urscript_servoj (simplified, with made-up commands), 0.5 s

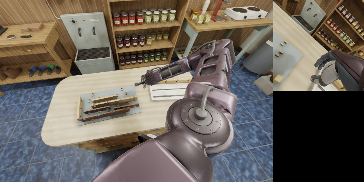R joints 79 82 -121 115 21 -54 105, 390 -403 110, 0 0 -100, 81 -59 0, 23, tips 13 22 105, 20 57 106, 5 57 105, -8 34 56, -18 33 50. Torso joints 808. Base. Head -44 55. Camera 102 -54 679, 41 -40 -82, -70 -72 0
servoj([1.3766, 1.4390, -2.1076, 2.0047, 0.3736, -0.9392, 1.8264])
rq_move(182)
set_thumb([0.013, 0.022, 0.105])
set_index([0.020, 0.057, 0.106])
set_middle([0.005, 0.057, 0.105])
set_ring([-0.008, 0.034, 0.056])
set_little([-0.018, 0.033, 0.050])
set_torso([0.808])
set_base([0.000, 0.000, 0.0000])
set_head([-0.7708, 0.9550])

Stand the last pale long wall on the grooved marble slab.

servoj([1.3570, 1.0988, -2.0648, 2.0610, 0.4157, -1.2134, 1.9915])
set_middle([0.005, 0.058, 0.105])
set_ring([-0.009, 0.034, 0.055])
set_base([0.000, 0.000, 0.0003])
set_head([-0.7694, 0.9548])
